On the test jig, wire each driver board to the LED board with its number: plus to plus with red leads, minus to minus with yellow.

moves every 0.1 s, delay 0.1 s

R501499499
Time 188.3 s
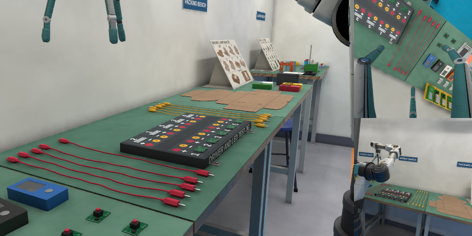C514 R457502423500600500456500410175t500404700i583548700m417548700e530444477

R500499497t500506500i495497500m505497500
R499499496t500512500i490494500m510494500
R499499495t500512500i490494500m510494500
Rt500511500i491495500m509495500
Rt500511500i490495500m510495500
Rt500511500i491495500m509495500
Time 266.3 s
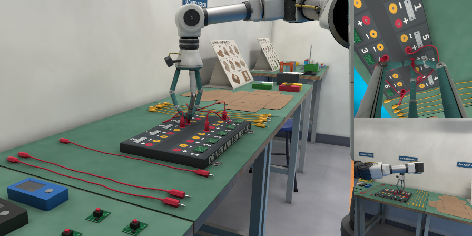C514 R508562500500600500477500597006t500491698i508505699m492505699e594476520

R501500497
R501502497t500525490
R501504498m531481482
R502507498t500526489i465479480m534480481
R502510498t500529486i461477476m538477477
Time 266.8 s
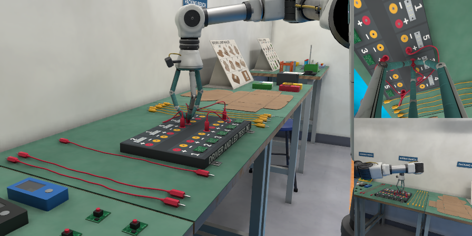C514 R508562500500600500477500597006t500491698i508505699m492505699e594477520

R503512498t500532484i457474472m541475473
R502511499t500534483i455473470m543474471
R503510499t500533484i456473471
R503511499t500534483m543474472
hold
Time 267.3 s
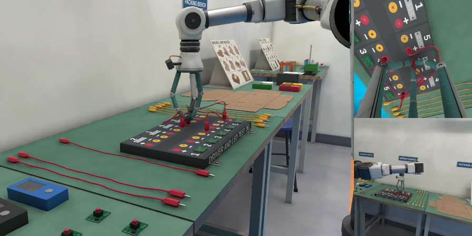C514 R508564499499600500477500597005t500492697i508506699m492506698e594477520

hold
R501505500t500529487i461476477m538477478
R501501500t500525489i465479480m533479481
R500498500t500523491i468480483m530481484
R500496500t500521492i471482485m528483486
Rt500521492i472484486m527484487
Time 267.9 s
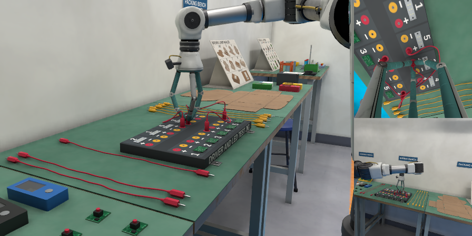C514 R508563500500600500477500597006t500491698i508505699m492505698e594477520

R501496499t500518493i477487489m522487490
Rt500517494i478488490m521488490
Ri479488490
Rm520489491
Rt500513495i484491493m515491493
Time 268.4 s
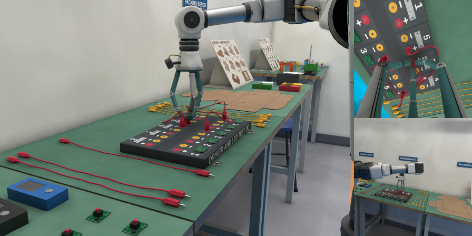C514 R508563500500600500477500597007t500490698i508505699m491505699e594477520

R500498499t500504498i494497498m505497498
R500499499t500499500i501500500m499500500
Rt500499500i501501500m499501500
R501496498t500499500i501501500m499501500
R501486498t500498500i502501500m499501500
R500474497t500495500i505503500m496502500
R498460489499497498500m496502500
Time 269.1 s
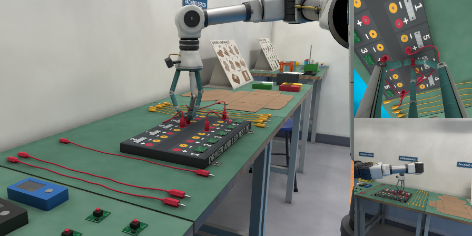C514 R508560500500600500477500597013t500487699i511507700m489507699e594476520

R496454477497493495500e483482495
R493463460495489492500t500499501m498501500
R490479446494487489500t500499501
R489495437493486489500
R488503435492485489500e446495488
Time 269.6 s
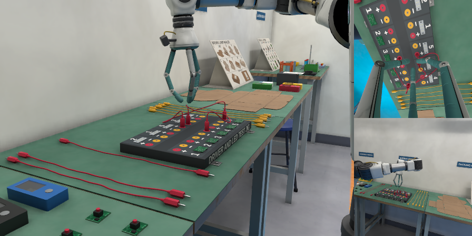C514 R506546485511599494465509593023t500483700i515509700m485509699e580469517

R489507434491485489500e448499485
R489508434491485490500e445503482
R489509434490486490500e446508480
R489509435489486490500e448511478
R489509435489486491500
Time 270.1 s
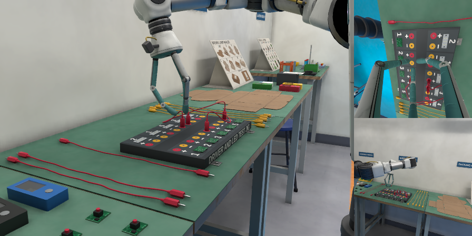C514 R501549455529595486447528580023t500482700i515509700m485509699e554470509

R489509434488486491500
R490509434488487492500
R490509435487487492500e454523468
R489509435487488492500e456524465
R489510434486488492500e457527461
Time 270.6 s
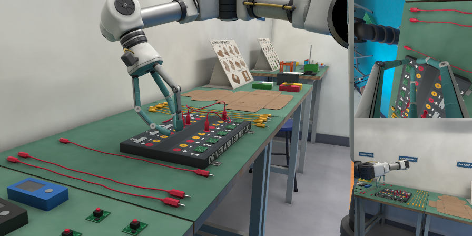C514 R497553425546586477438550560023t500482700i515509700m485509699e531479495

R490512435486488492500e460531459
R492514437486489493500e465533459
R496519446488491494500e473533464
R499524458490493496500e481531472
R502524475494496498500
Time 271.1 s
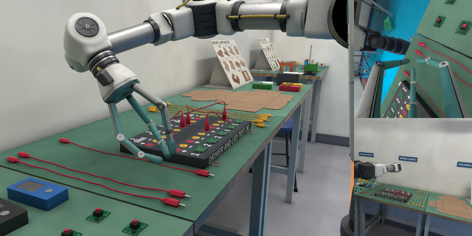C514 R494559398560574470436567537023t500482700i515509700m485509699e516492477

R504520488
R504511496499500500500
R503505498
hold
hold
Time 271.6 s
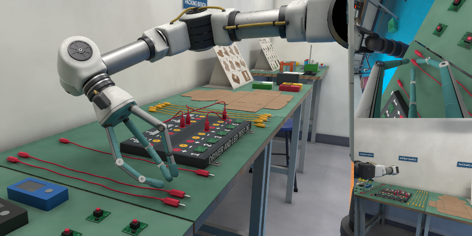C514 R495566393562572468436570533023t500482700i515509700m485509699e515497476

hold
R507504498500501500500
R512509498
R513514498500501500500
R508514498501501500500
R504512498
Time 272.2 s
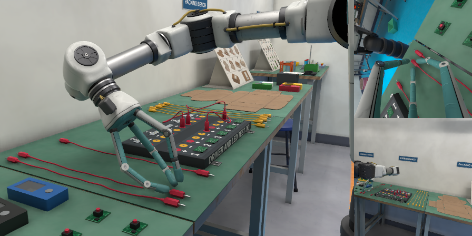C514 R498569393561572467436570533023t500482700i515509700m485509699e517499478

R502508499t500503500i497498500m502499500
R501505499t500506500i496498500m504498500
R501505499i496499501
Rt500506500i495500501m504500501
Rt500502500i500503501m500504501
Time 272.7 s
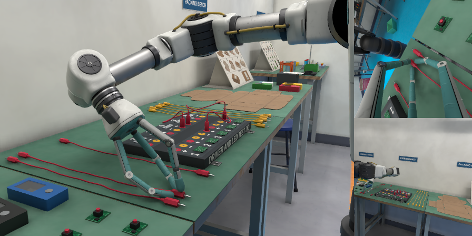C514 R498572393561572467437570534013t500488700i512503699m487504699e516500477

Rt500505498i495501498m505501499
Rt500509496i490498496m510498497
R501496499t500512495i486496494m514496495
R501489499t500511496i486496495
R501482499t500508497i487495495
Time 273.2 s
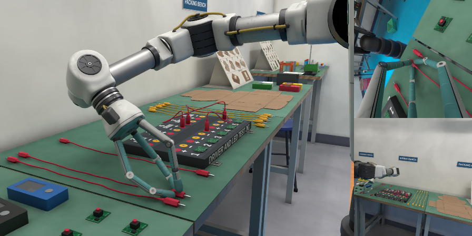C514 R499570393561572467437570534003t500496697i508503698m490503698e517500478

R501479499t500501500i489496497
R501480499t500502500i487495496m512496496e501488503
R500485499
R500491499t500503499m512497496
Ri487496495
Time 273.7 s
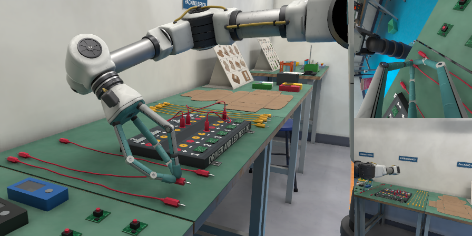C514 R498564393561572467437569534003t500495698i508502698m490503698e517496479

Rm513497495
hold
Rt500502499i487497495
hold
Rm513498495
Rm514498495
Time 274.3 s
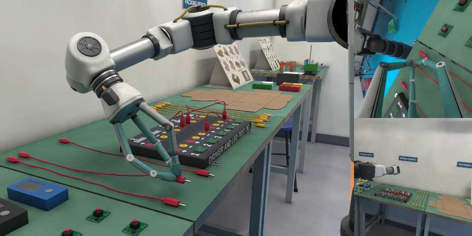C514 R499564393561572467437569534003t500495697i508502698m491503698e517496479

R500500498i486497495
hold
hold
Rt500501500
hold
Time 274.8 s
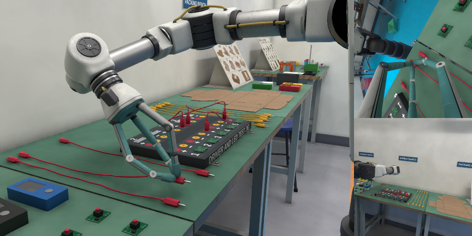C514 R498564393561572467437569534003t500495697i508502698m491503698e517496478

Ri485498494
R501493501502501501500m514498495
R501482503507502502500
R501471506512504504500
R501465508517505506500m515498495
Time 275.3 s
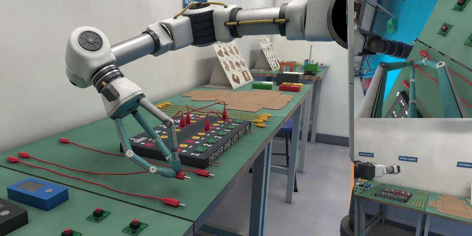C514 R498559394559575471436566540003t500495697i508503698m491503698e517490479

R501465512520506507500e503450498
R501467516521507507500
R501471521521507508500
R501476525520507508500
R501481529520508509500i484498494m515498494
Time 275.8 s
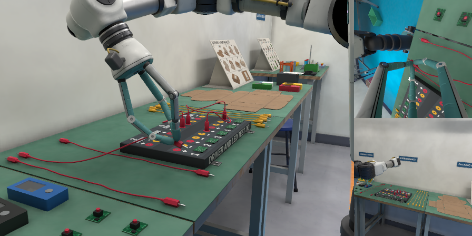C514 R498546405546588493436539566003t500495697i508503698m491503698e519469478

R501487531519508509500
R501492532519508509500
R500495532519508510500
R500497532519508511500i485498494e513472500
R500498533519508511500e513472499
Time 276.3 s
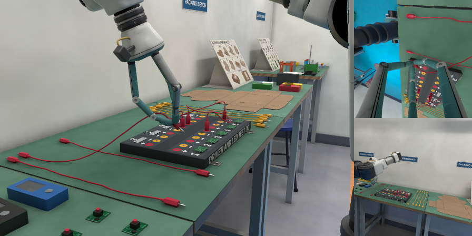C514 R497543420534593513441511580003t500495697i508503698m491503698e525456480

R501499533518508512500t500500501m516498494
R501499533518508512500i484498494
R501499533517508513500
R500499533517508513500i485499495m515498495
R500500532517508514500
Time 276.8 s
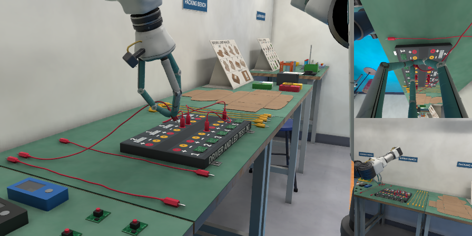C514 R497543437520592535453478585003t500495698i509503698m491504698e531445479

R501500532517508514500
R501500532516508515500t500500499i484498494m516497494e509484496
R501501533516507515500e508485496
R500502533515507516500e507487495
R500506532515507516500t500505498i489495496m510495496
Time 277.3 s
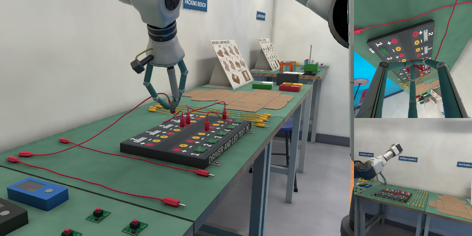C514 R496544454505583556472448581003t500495697i509503698m491504698e535438477

R501511531515507516500
R501517528515506517500
R501523521513505515500m511496496
R501529513509503511500
R501529506505502507500i488496495e481526500
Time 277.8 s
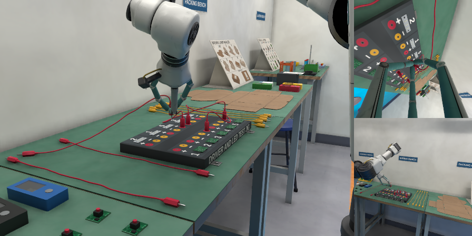C514 R495553468493569572494428569003t500496697i509502698m491503698e530440473

R501524502e486528507
R501515499e492521509
Ri488497496m511497496e496511504
hold
Rt500503499
